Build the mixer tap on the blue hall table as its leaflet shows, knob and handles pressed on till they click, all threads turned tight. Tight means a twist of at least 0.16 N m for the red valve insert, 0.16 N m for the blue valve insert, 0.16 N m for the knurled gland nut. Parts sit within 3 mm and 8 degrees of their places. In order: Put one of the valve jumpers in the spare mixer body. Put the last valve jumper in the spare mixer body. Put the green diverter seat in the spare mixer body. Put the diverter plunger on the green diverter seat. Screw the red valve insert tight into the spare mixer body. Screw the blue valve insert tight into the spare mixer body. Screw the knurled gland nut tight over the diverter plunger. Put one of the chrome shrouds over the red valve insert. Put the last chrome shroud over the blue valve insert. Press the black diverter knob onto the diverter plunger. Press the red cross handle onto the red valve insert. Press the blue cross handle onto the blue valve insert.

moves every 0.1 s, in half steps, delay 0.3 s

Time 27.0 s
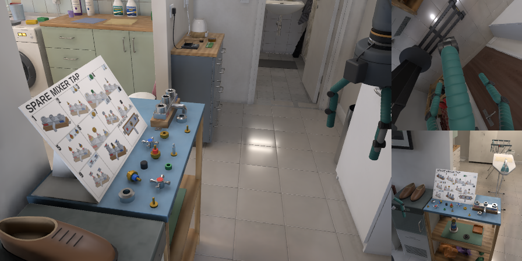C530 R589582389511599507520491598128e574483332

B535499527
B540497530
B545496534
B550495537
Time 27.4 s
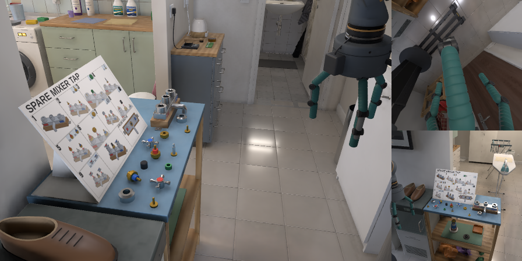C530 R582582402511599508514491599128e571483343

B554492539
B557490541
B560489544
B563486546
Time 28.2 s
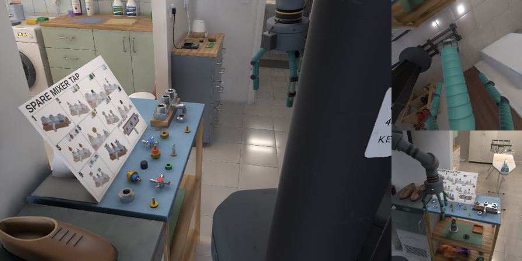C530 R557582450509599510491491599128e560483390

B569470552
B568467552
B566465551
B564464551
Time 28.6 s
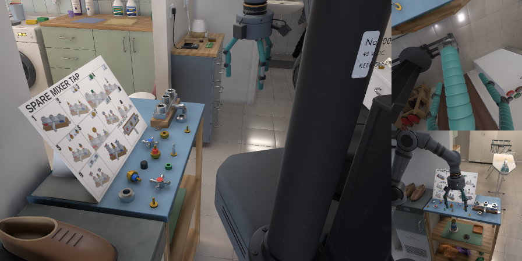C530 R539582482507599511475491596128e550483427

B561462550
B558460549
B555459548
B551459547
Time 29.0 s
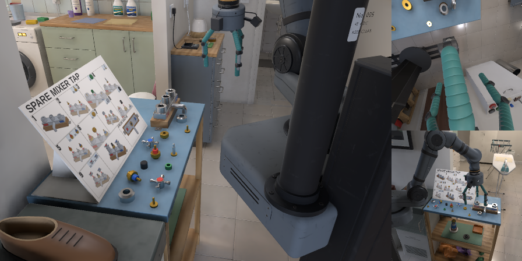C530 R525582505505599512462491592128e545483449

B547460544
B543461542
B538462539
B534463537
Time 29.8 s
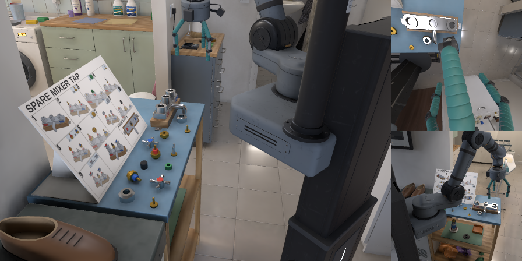C530 R500583541502599513439491579128e534483492

B516479520
B512483516
B509487512
B506492508
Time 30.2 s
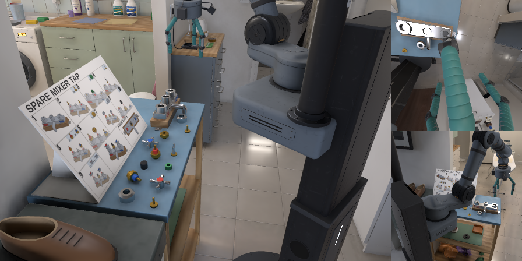C530 R493583550501599513433491573128e531483504

B503496504
hold
hold
hold
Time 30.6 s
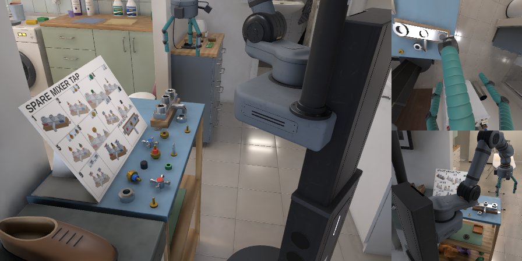C530 R489583554500599513430491571128e529483509

hold
hold
hold
R500498500
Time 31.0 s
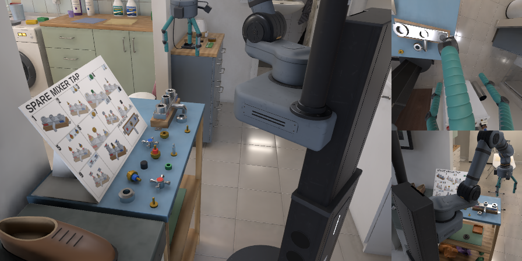C530 R489582553500599513430491571128e529483509

Re503510497
Re506518493
Re508522493
Re508524493
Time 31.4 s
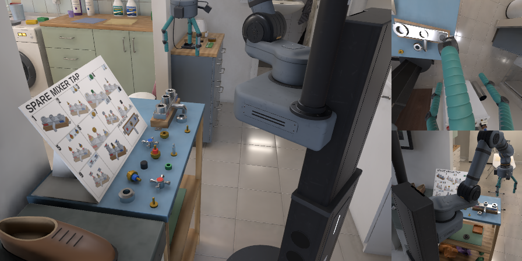C530 R489582553500599513430491571128e529483509

Re506528493
Re508532493
Re508534493
Re506536493
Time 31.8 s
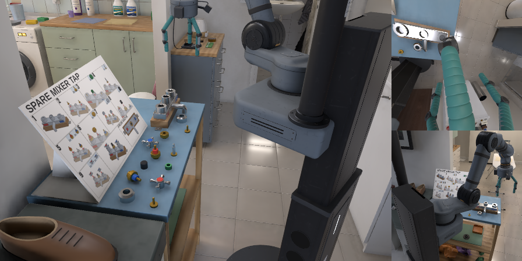C530 R489582553500599513430491571128e531487508

Re504538494
Re504540494
Re502540495
Re501540496
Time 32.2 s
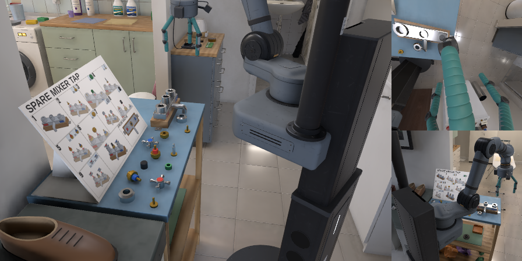C530 R489582553500599513430491571128e533494506

Re501540497
Re499540498
Re499540498
Re498536501
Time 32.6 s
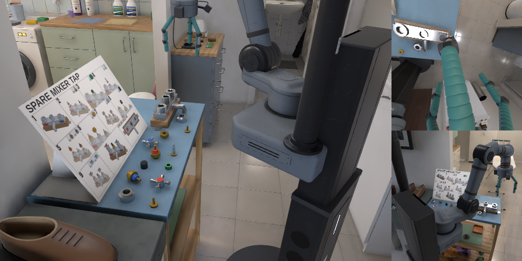C530 R489582553500599513430491571128e533503505

R500502500e498528501
Re498522501
hold
R500502500e498512501
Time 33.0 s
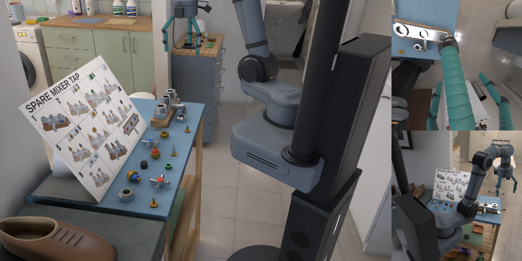C530 R489582553500599513430491571128e533512505

hold
hold
hold
hold
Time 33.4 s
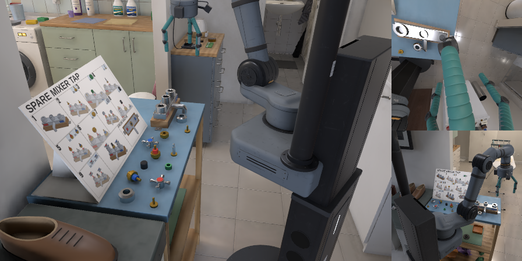C530 R489582554500599513430491570128e533515505

R501512485500500500460
R503524467498500501460
R502536448496500499460
R504544435496500499460
R504550430496500499460
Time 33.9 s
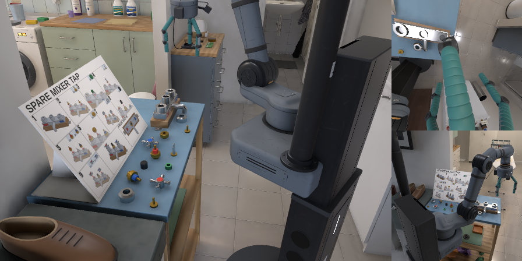C530 R489584551500599513430491571125e535514503

R505548428496500499460
R505548428494500500460
R504548430494500500460
R505550432496500499460
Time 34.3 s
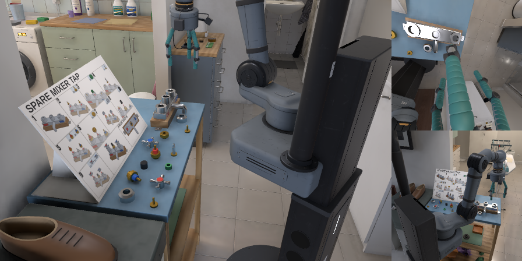C530 R490592540500599510430493571096e537513497

R504550430496500499460
R504548428494500500460
R504548428494500500465
R504548430494500500500
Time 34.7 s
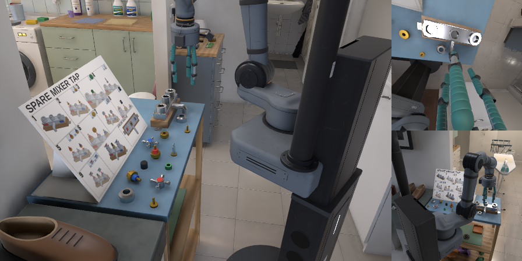C530 R491603525500600507430495571060e540511491

R506548430
R506548430494500500500
R505546432
R503538445496500501500
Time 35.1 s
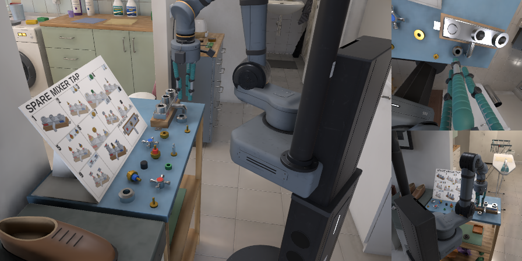C530 R492614509500600504430498571024e540511487

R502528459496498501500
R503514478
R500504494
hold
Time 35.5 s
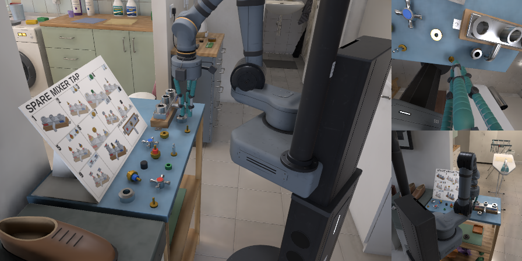C530 R493624494500600501430499571016e536511483

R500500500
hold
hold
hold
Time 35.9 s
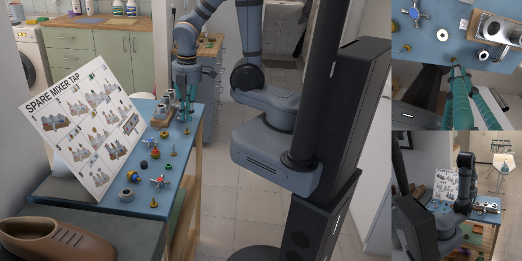C530 R493625493500600500429500571016e535511483

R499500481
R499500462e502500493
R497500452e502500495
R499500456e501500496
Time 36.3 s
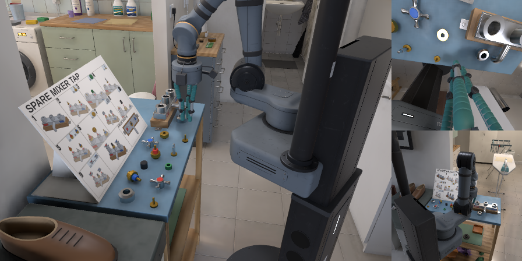C530 R493625493500600500429500571016e535511483

R499500473
hold
hold
hold
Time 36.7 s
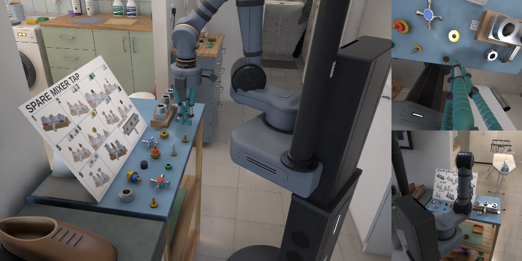C530 R493625484500600501430499571016e536511481

R500502487e498502507
R497500474e498502505
R497500467e496502499
R497498467e496500499
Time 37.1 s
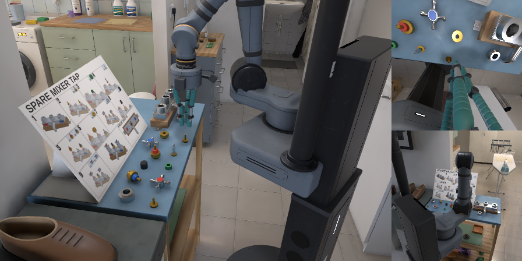C530 R493625483500600500429500571016e536511481

R497500480e496502501
Re499502504
hold
hold
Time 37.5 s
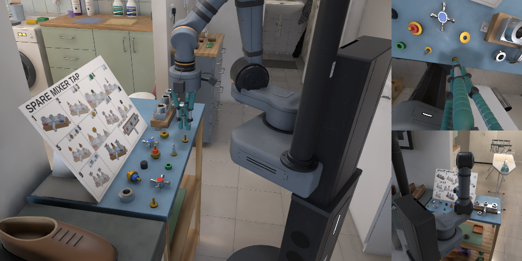C530 R492625476500600501429499571016e535511481

hold
R501518504
R502534506
R501538504e471510508
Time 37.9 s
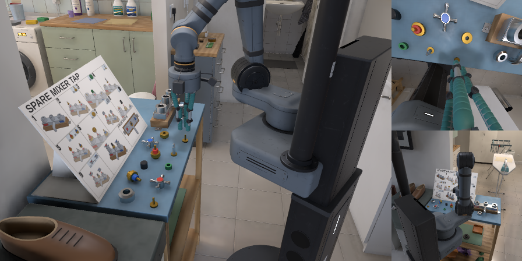C530 R492625476500600500429500571016e535511482

R501534502
R503520501
hold
hold
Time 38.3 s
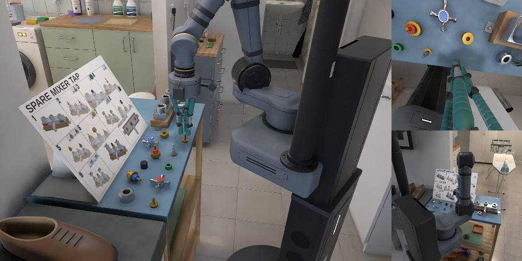C530 R492632476501600501430500571016e529513483

R500500500
R501500502500500500484
R500500500
hold
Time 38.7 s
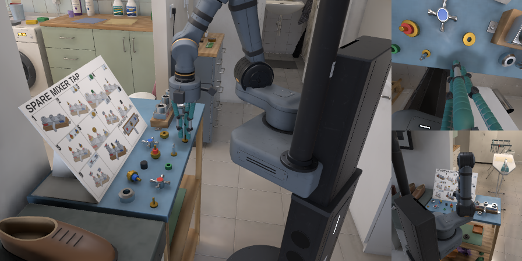C530 R492634476500600500429500571016e528513483

hold
hold
hold
hold
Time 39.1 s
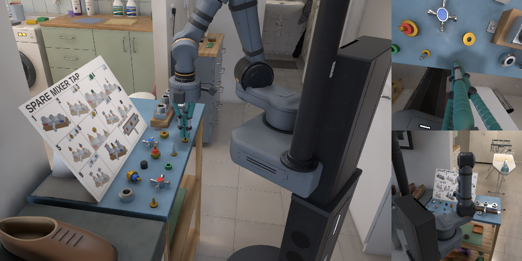C530 R492634476500600500429500571005e528513483

hold
R500498500
R498484501
R496466506e531496514
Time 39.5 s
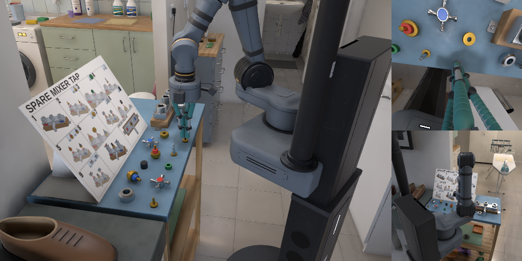C530 R492634476500600500429500571005e528513483

R485450523
R473442542
R457444558
R450450567
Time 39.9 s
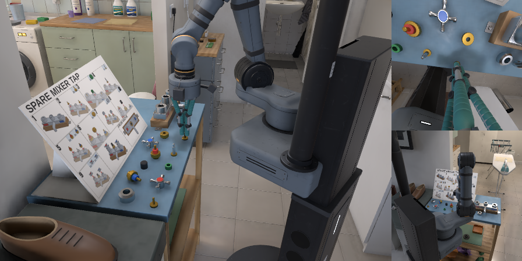C530 R492630477500600501429500571005e532513484

R448454572
R446458575
R446468575
R448480572
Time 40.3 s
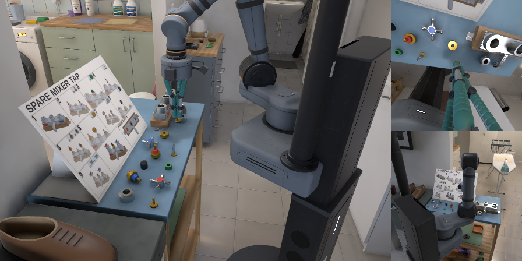C530 R484618488500600499429501571005e534513488

R457490558
R470496541
R484500521
hold
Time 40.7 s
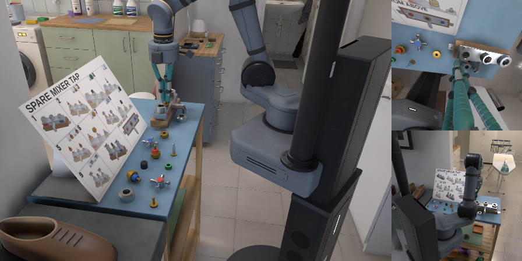C530 R473611503501600499429501571005e527515494

hold
hold
R497508503
R495516504
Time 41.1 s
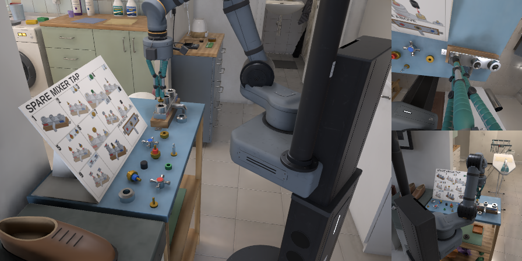C530 R469611509500600500429500571005e523517496

R494520502
R498520501
R500522500
R500522500
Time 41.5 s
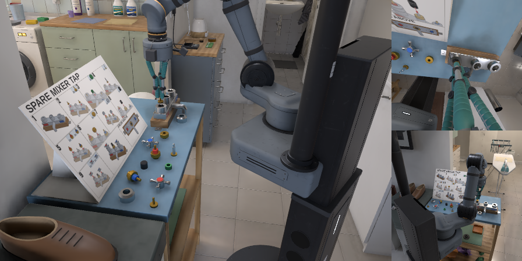C530 R468612509500600500429500571005e522517496

R500528500
R499534503
R497530503
hold
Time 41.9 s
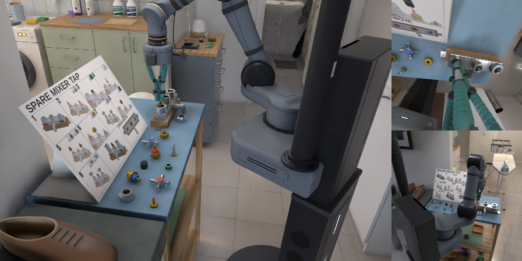C530 R468615509499600501430499571005e521518496

hold
R500506500
R500496500
R501488497
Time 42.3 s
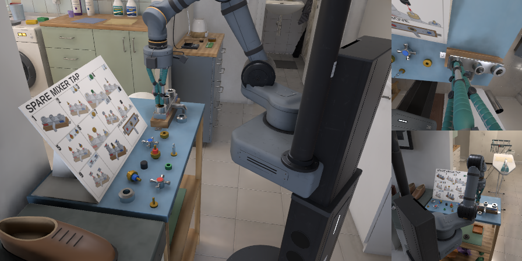C530 R468618509499600501429499571005e520518497

R503482497
R503486497
R502492499
R500498500
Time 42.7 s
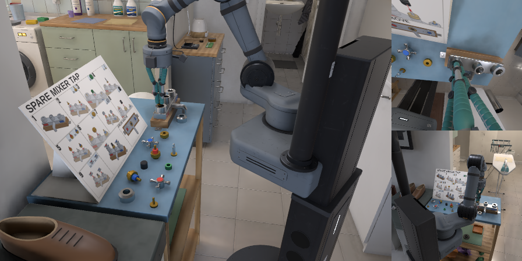C530 R468616509500600500429500571005e521518496

hold
hold
R500510500
R502518499
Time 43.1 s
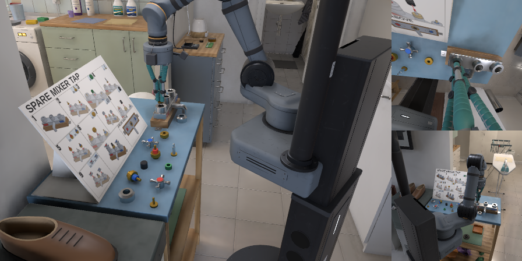C530 R469615508500600500429500571004e522518496

R502522499
R500518500
R500512500
hold
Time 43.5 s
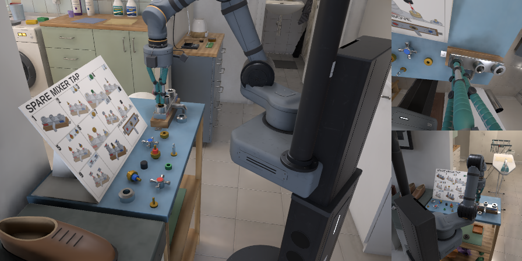C530 R469617508500600500429500571004e521518496

hold
hold
R500500500500500500510
R500500500500500500507
hold
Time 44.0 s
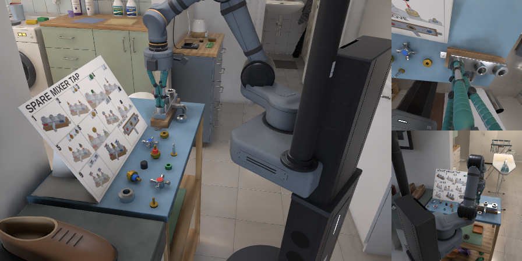C530 R469619508500600500429500571004e520519497

hold
R499490496500500500503
R499472492
R501468468
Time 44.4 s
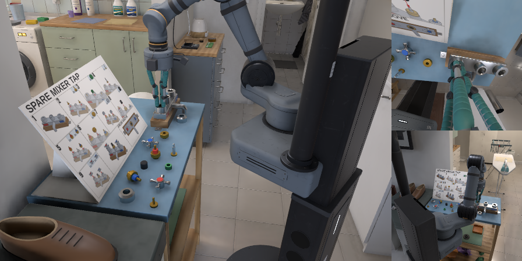C530 R469619508500600500429500571013e520519497

R504480430
R505496402
R505506392
R505512392
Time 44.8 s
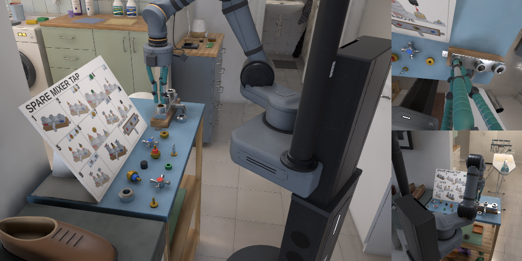C530 R469615506500600500430500571016e522517495

R505514392
R506512389
R506512389
R504512390
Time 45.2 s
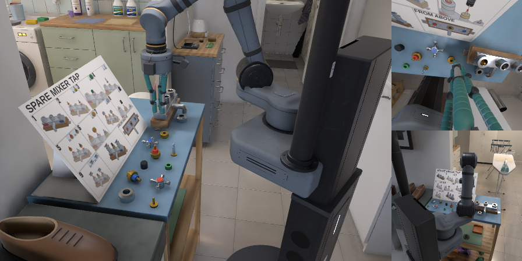C530 R470615484500600501429499571016e523515485

R505512392
R505512392
R506512389
R506512389
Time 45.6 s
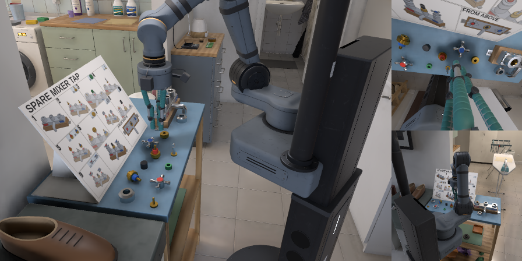C530 R471619457500600501430499571016e519515472

R504512390
R504514390
R505514392
R505512392
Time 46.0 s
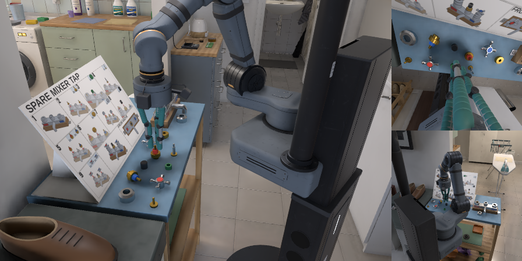C530 R473621436500600501430499571016e515516462

R506510394
R506510411
R503508437
R500504466
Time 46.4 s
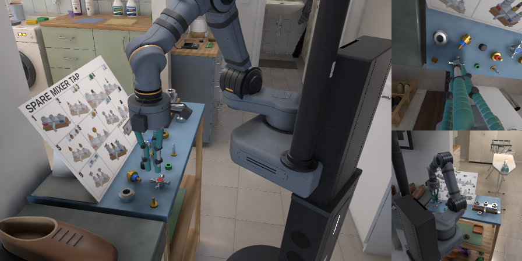C530 R474624410501600501430500571016e509520443

R500500483
R501500491
R501500496498500501500
hold
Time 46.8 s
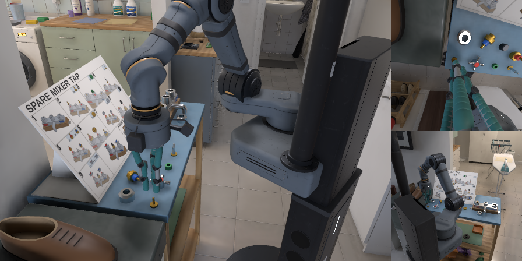C530 R475625398500600501430499571016e508522436

hold
R502518499
R501534497
R501540497
